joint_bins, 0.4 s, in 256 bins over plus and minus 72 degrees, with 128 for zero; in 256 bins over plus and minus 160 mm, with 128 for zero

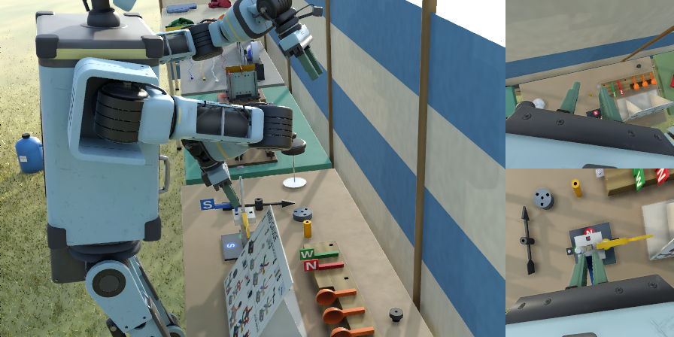R joints 81 -5 -114 106 -130 87 130, 285 63 860, 36 -6 -93, -17 -99 -1, 11. L joints 90 27 -62 96 -109 89 27, 539 74 1175, 40 -30 -87, -59 -81 1, 36. Torso joints 514. Base. Camera -75 -1459 1644, 24 88 -41, 95 -30 -7

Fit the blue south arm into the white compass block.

126 128 127 126 128 128 128 1 128 128 128 128 128 128 128 83 128 128 128 128
